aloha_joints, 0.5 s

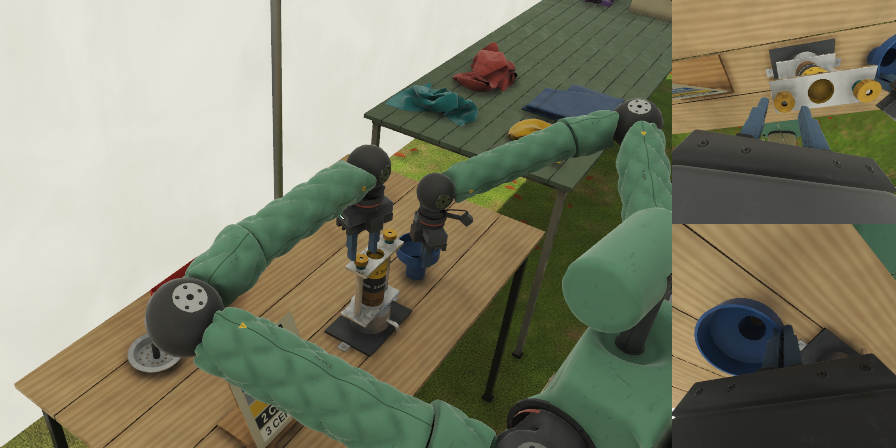R joints 121 56 -124 125 -81 75 5, 623 -264 93, 0 -1 -100, -85 53 -1, 3. L joints 110 29 -91 114 -71 91 -108, 624 -20 258, 0 0 -100, -22 -98 0, 43. Torso joints 454. Base. Camera -121 862 1169, 55 -59 -59, -71 -70 4
[1.916, 0.511, -1.585, 1.982, -1.238, 1.593, -1.893, 0.39, 2.116, 0.977, -2.167, 2.189, -1.416, 1.302, 0.090, 0.03, 0.454, 0.000, 0.000, 0.000]

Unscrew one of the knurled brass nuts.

[1.888, 0.512, -1.600, 1.996, -1.274, 1.573, -1.885, 0.39, 2.116, 0.977, -2.168, 2.190, -1.416, 1.302, 0.090, 0.24, 0.454, 0.000, 0.000, 0.000]
